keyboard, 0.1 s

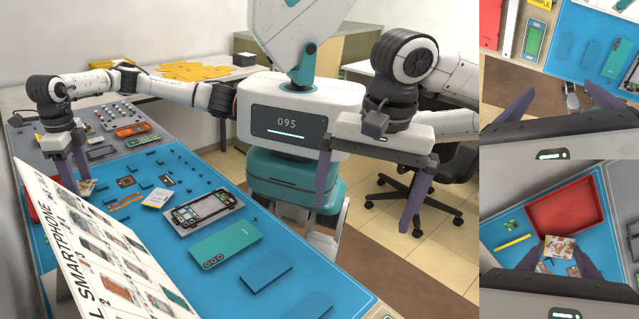R -418 469 642, 2 100 0, -10 0 99, 74. L 208 343 395, 0 100 0, -90 0 43, 128. Base. Camera 514, 0 52 86, 100 0 0

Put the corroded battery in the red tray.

R> a22 w3 q4 x10
